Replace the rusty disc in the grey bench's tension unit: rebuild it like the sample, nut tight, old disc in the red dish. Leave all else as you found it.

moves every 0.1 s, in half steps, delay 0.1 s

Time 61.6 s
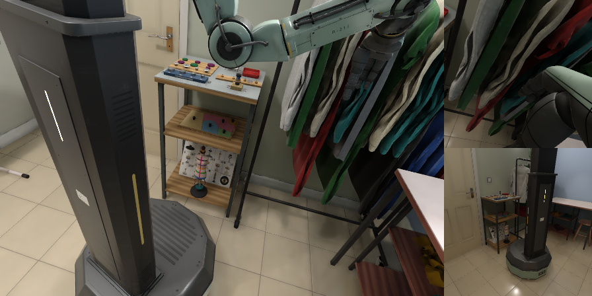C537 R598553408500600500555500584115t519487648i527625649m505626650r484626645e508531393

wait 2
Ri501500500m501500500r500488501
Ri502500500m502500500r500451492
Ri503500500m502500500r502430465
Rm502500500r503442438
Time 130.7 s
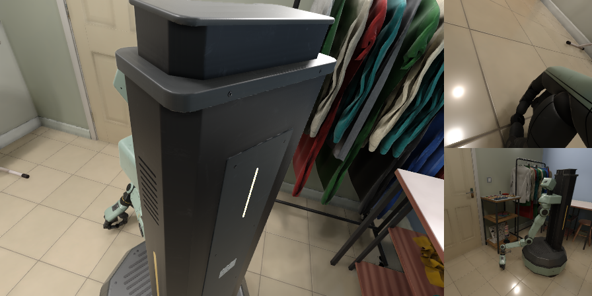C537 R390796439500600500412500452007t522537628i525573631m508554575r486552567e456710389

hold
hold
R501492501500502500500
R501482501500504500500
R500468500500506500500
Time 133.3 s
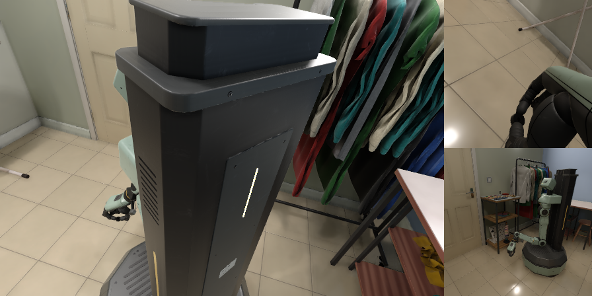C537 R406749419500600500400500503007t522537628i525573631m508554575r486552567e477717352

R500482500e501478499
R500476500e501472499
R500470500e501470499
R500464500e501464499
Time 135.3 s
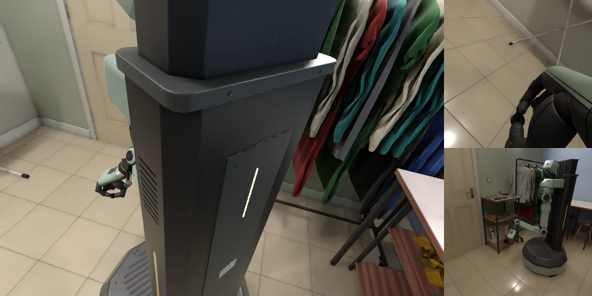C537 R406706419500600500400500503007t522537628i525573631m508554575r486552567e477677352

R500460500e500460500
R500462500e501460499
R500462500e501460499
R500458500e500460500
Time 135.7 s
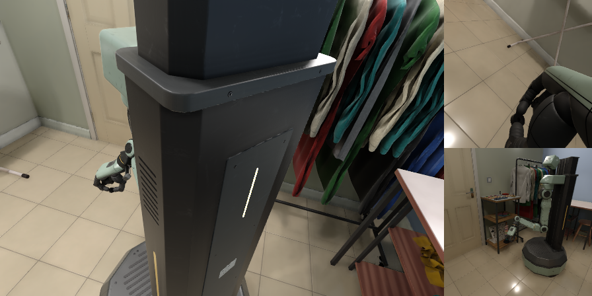C537 R406697419500600500400500503007t522537628i525573631m508554575r486552567e477668352

R500458500e500460500
R500460500t502508497i501491496e500460500
R500462500e501460499
R500460500e500460500
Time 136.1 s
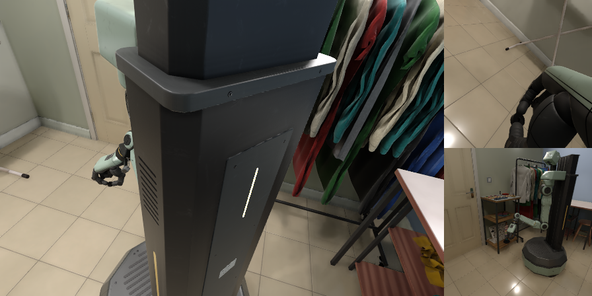C537 R406688419500600500400500503007t523537628i524572631m508554575r486552567e477659353

R500460500e500460500
R500458500e500460500
R500458500e500460500
R500462500e501460499
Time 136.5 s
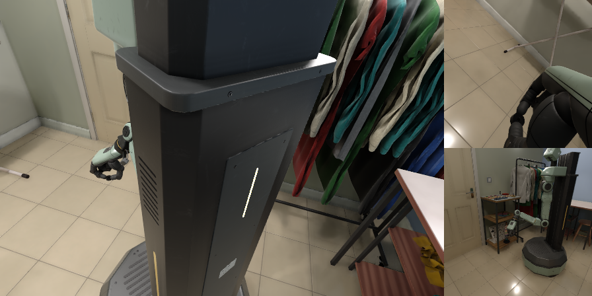C537 R406679419500600500400500503007t523537628i524572631m508554575r486552567e477650352

R500462500e501460499
R500458500e500460500
R500458500e500460500
R500460500e500460500
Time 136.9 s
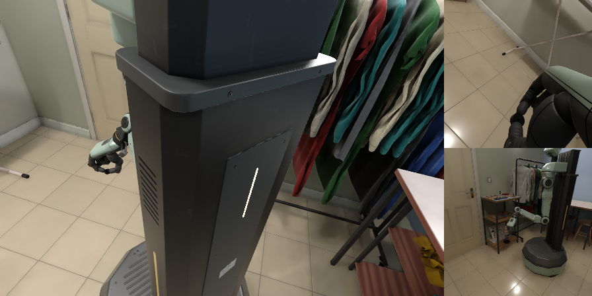C537 R406670419500600500400500503007t523537628i524572631m508554575r486552567e477641352

R500460500e500460500
R500460500e500460500
R500462500e501460499
R500460500e501460499
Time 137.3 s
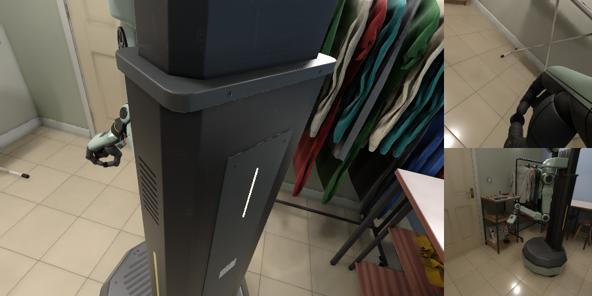C537 R406661419500600500400500503007t524537628i524572631m508554575r486552567e477632353

R500460500e500460500
R500462500e501460499
R500468500e503460497
R500474500e501462496
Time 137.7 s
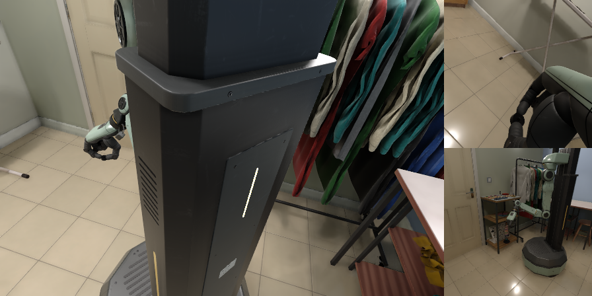C537 R406653419500600500400500503007t524537628i524572631m508554575r486552567e477623352

R500480500e501474499
R500486500e501486499
hold
hold
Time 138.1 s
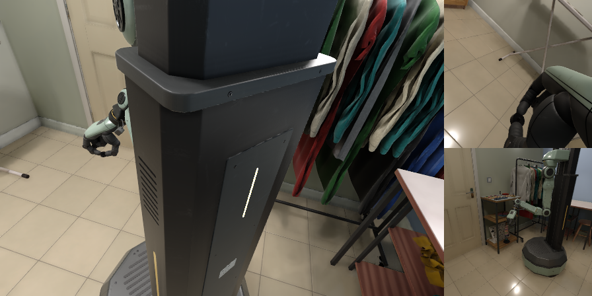C537 R406649419500600500400500503007t524537628i524572631m508554575r486552567e477617352

hold
R500496500
R500488500e500490500
R500480500e500480500
R499474501e500474500
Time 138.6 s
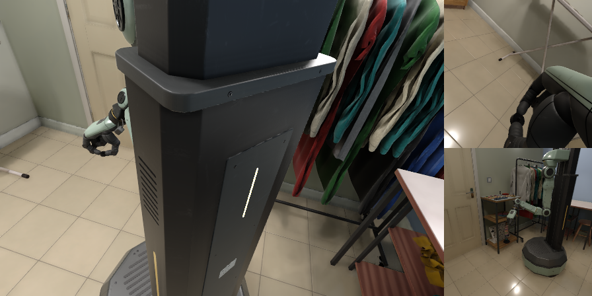C537 R406648419500600500400500503007t524537628i524572631m508554575r486552567e477616352

R500468500e500468500
R500460500e500462500
R500454500e500460500
R500450500t500508497e499460501
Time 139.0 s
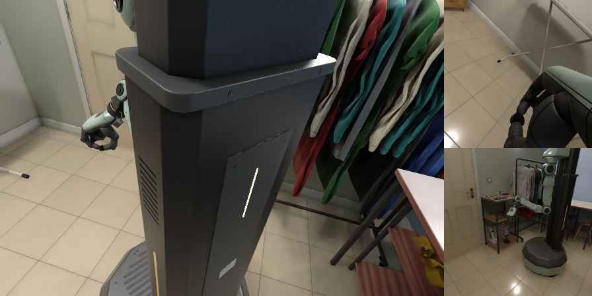C537 R406641419500600500400500503007t524537628i524572631m508554575r486552567e477609352

R500452500e499460501
R500458500e500460500
R500462500e500460500
R500460500e500460500
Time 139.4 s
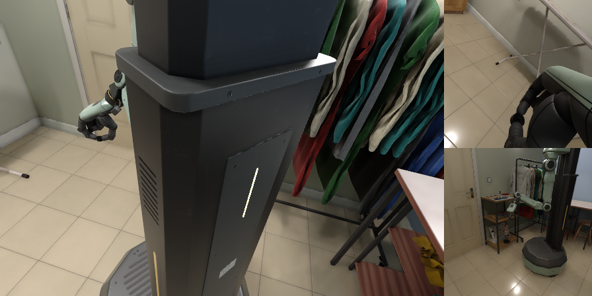C537 R406630419500600500400500503007t523537628i524572631m508554575r486552567e477600352

R500458500e500460500
R500460500e501460499
R500460500e501460499
R500462500e501460499
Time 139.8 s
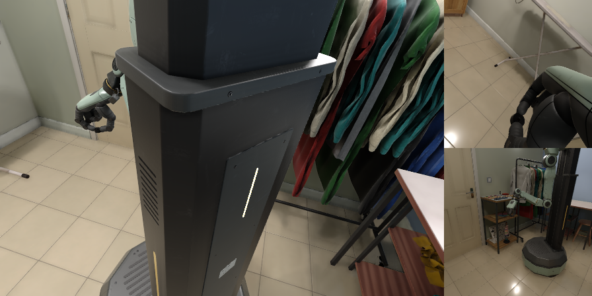C537 R406621419500600500400500503007t523537628i524572631m508554575r486552567e477591353

R500460500e500460500
R500460500e500460500
R500460500e501460499
R500458500e500460500
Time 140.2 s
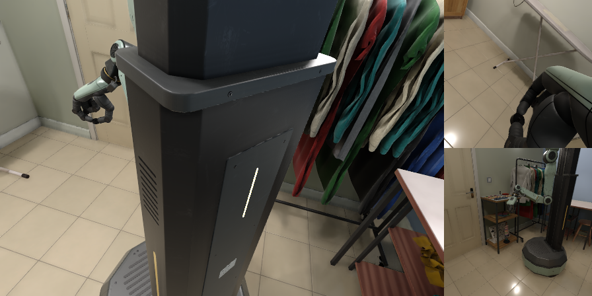C537 R406612419500600500400500503007t523537628i524572631m508554575r486552567e477582353

R500460500e500460500
R500460500e500460500
R500460500e501460499
R500458500e500460500
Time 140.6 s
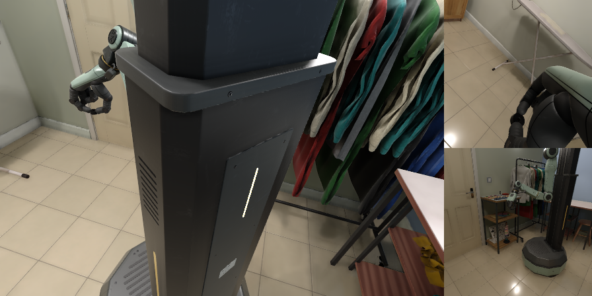C537 R406604419500600500400500503007t523537628i524572631m508554575r486552567e477573353

R500458500e500460500
R500458500e500460500
R500460500e501460499
R500462500e501460499
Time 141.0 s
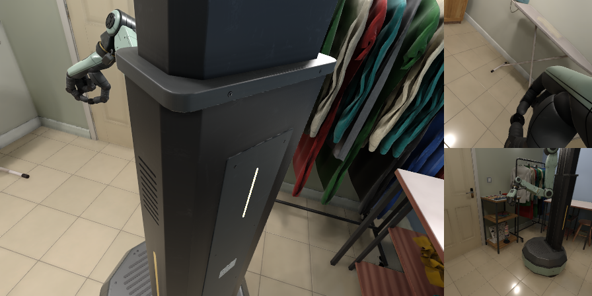C537 R406594419500600500400500503007t523537628i524572631m508554575r486552567e477564353

R500462500e501460499
R500462500e501460499
R500460500t499508497i502491495e501460499
R500460500e500460500
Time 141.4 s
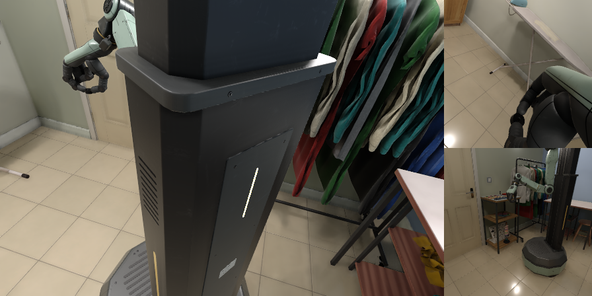C537 R406586419500600500400500503007t523537628i524572631m508554575r486552567e477555352

R500460500e500460500
R500464500e501460499
R500472500e501460496
R500480500e501470496
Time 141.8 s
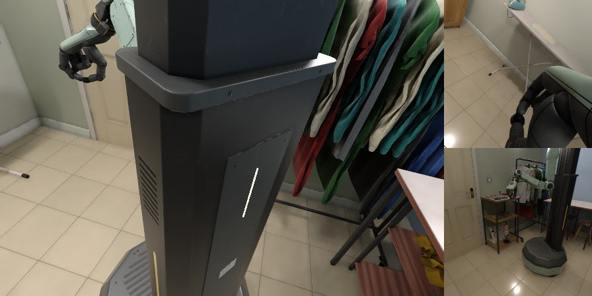C537 R406577419500600500400500503007t522537628i524572631m508554575r486552567e477546352

R500488500e501486499
R500494500
hold
hold
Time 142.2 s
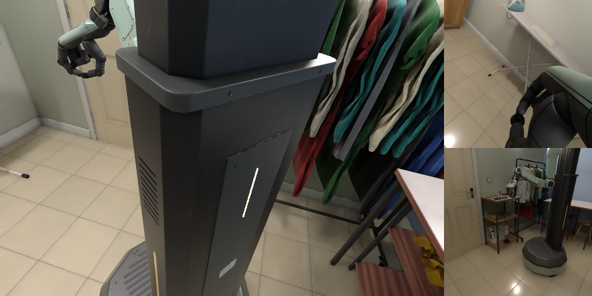C537 R406574419500600500400500503007t522537628i524572631m508554575r486552567e477542352

hold
B504500500
B513500500
B525500500
B536500500
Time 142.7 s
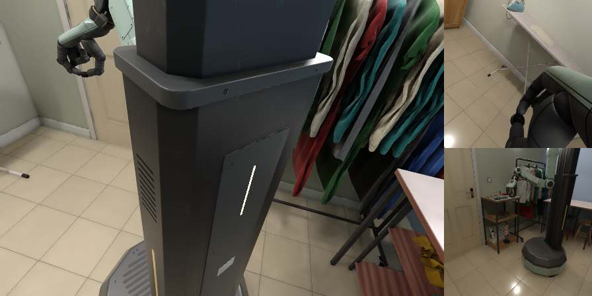C537 R405574420500600500400500503007t522537628i524572631m508554575r486552567e476542354

B544500500
B550500500
B554500500
B556500499
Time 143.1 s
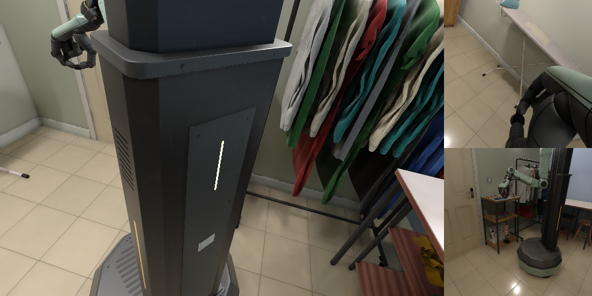C537 R392574435500600500400500503007t522537628i524572631m508554575r486552567e463542368

B554500499
B549500500
B542500500
B533500500
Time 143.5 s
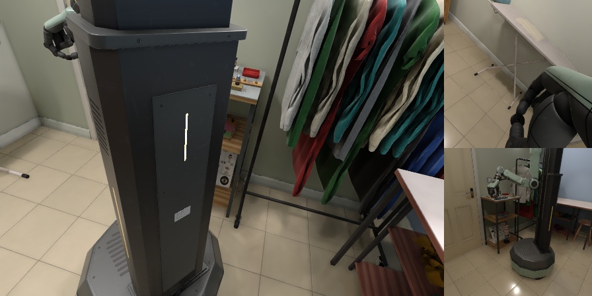C537 R376574453501600500400501503007t522537628i524572631m508554575r486552567e448542386

R501498496501500501500 B522500500
R503498497 B510500500
B502500498
B500500494
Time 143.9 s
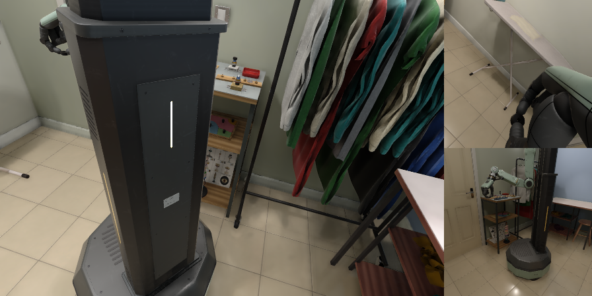C537 R369574461500600500400500503007t522537628i524572631m508554575r486552567e441542394

B500500488
R499500501 B500500482
B500500476
B500500471
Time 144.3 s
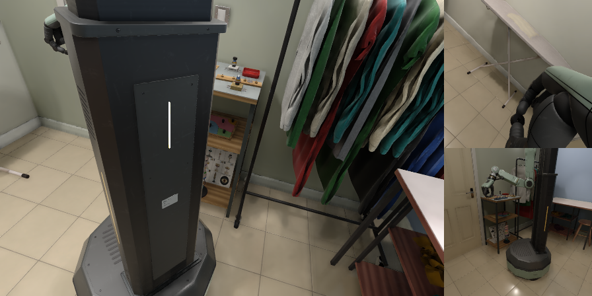C537 R372574463500600500400500507007t522537628i524572631m508554575r486552567e441542394

B500500467
B500500462
R501500501 B500500457
Rt502508497 B500500453
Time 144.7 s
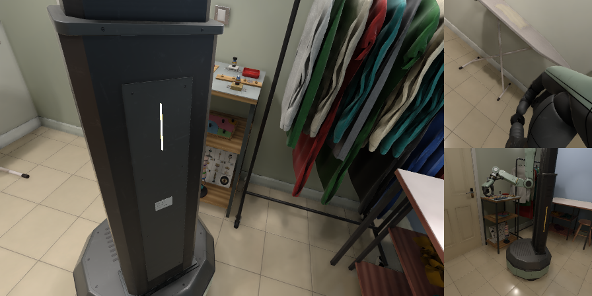C537 R380574471500600500401500517007t522537628i524572631m508554575r486552567e442542395

B500500449
B500500445
B500500442
B500500439
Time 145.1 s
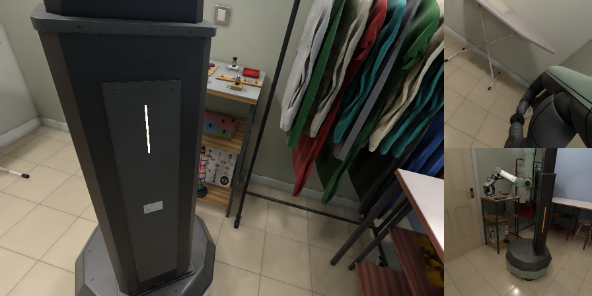C537 R395574481500600500405500532007t523537628i524572631m508554575r486552567e444542396

B500500437
B500500435
B500500433
B500500432
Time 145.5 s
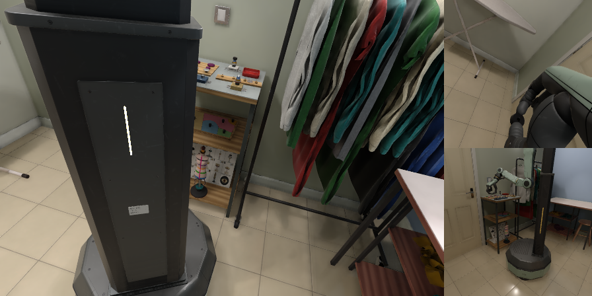C537 R415574490500600500413500550007t523537628i524572631m508554575r486552567e447542397

B500500432
B500500432
B500500432
B500500432
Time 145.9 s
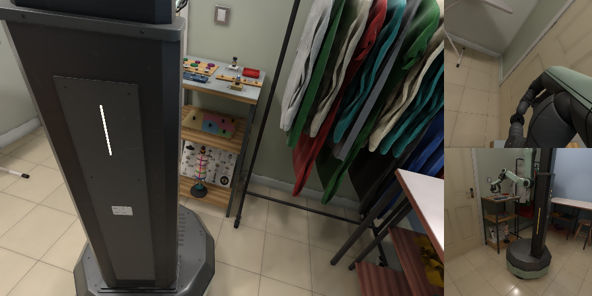C537 R438574495500600500426500567007t523537628i524572631m508554575r486552567e449542398

B500500433
B500500435
B500500438
B500500440
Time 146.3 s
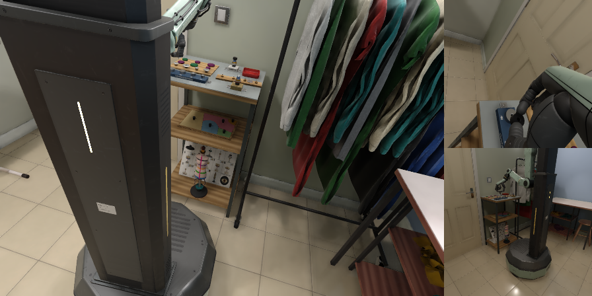C537 R461574495500600500441500581007t523537628i524572631m508554575r486552567e452542398

B500500443
B500500446
B500500450
B500500454
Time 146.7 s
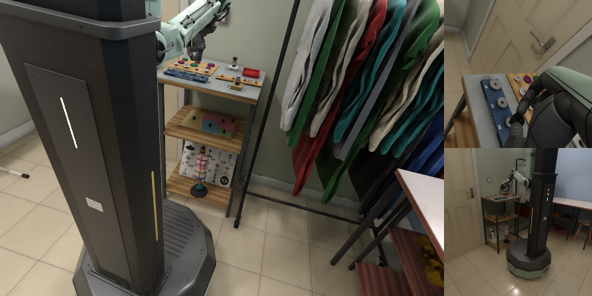C537 R481574492500600500457500590007t523537628i524572631m508554575r486552567e455542397

B500500459
B500500463
B500500468
B500500473
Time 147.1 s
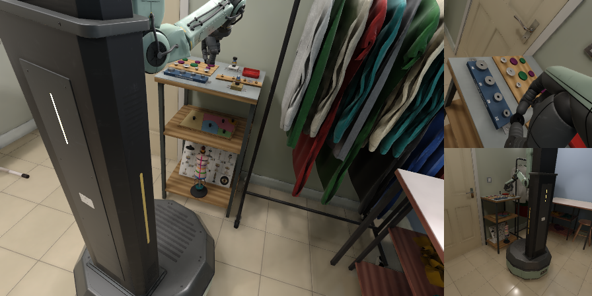C537 R493574487500600500467500595007t523537628i524572631m508554575r486552567e456542397

B500500479
R499500501 B500500484
B500500490
B500500495
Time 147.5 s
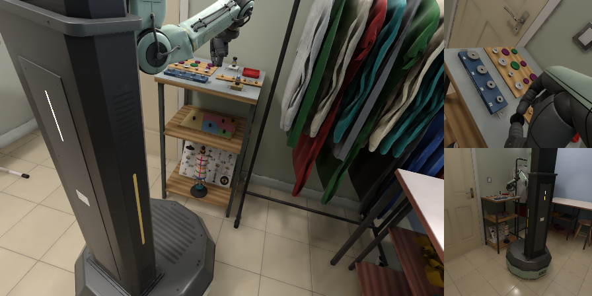C537 R502574484500600500475500597007t523537628i524572631m508554575r486552567e457542396

hold
hold
R504504501
R509512503
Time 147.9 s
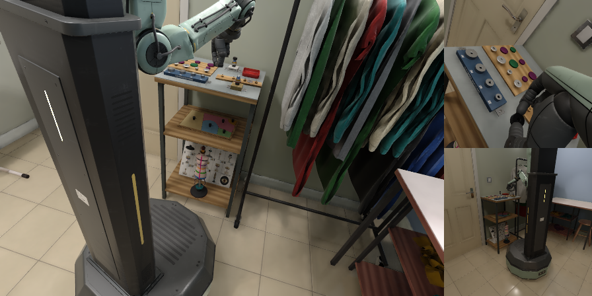C537 R503574483500600500476500597007t523537628i524572631m508554575r486552567e457542396

R514522505
R521534507
R528546508
R530556510
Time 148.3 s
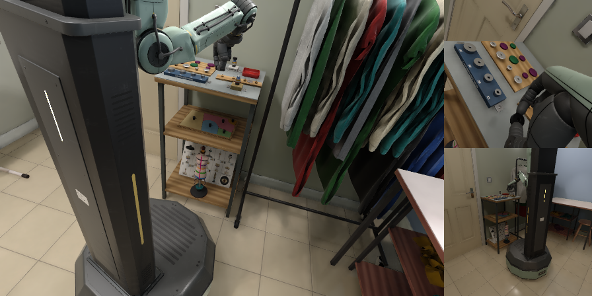C537 R506579484500600500476500597007t523537628i524572631m508554575r486552567e459542398

R520558508
R510554504
R503542500
R499530499
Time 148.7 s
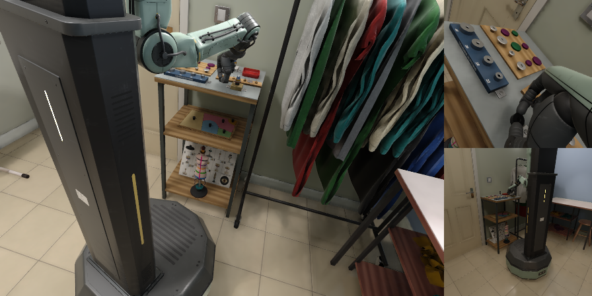C537 R510592486499600500476500597007t523537628i524572631m508554575r486552567e460542399

R499520499
R500514500t500506498i501493496
Rt500502500i500497499
Rt500499500i500501500
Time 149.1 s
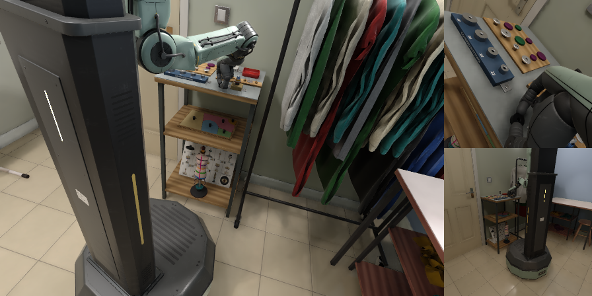C537 R510597486500600500476500597008t523537629i524572631m508554575r486552567e460542399

hold
Rt500499499i500501500
Ri500501500
Rt500497500i500503500
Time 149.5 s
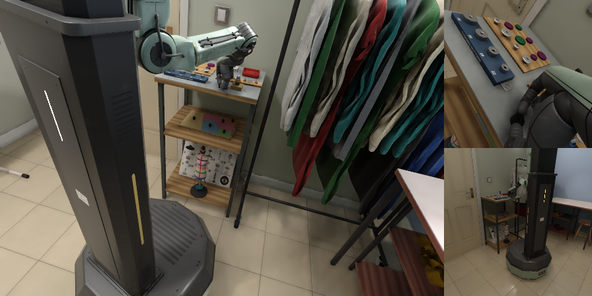C537 R510597486500600500476500597010t523535629i524574631m508554575r486552567e460542399

Rt500494500i499508499m500499504r500498504
Rt500495500m500498508r500497507
Rt499499500i499504500m500499510r500497508
Rm500500508r500499507
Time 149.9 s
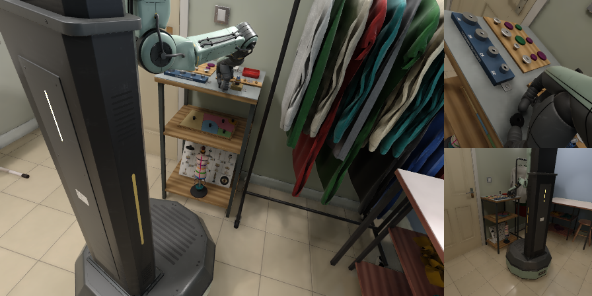C537 R510597486500600500476500597018t523530628i523581630m508553579r487550571e460542399

Rm500500506r500500505
Rr500500504
hold
hold
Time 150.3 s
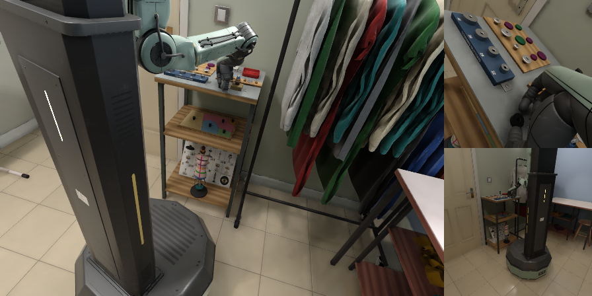C537 R510597486500600500476500597017t522531628i523582631m508552589r487549579e460542399

R500490500t500501500i500499500
R500478500t501504499i501496498m500500499r500500499
R500460500t500501500i500499500m500500501r500499500
R503442500r500500501
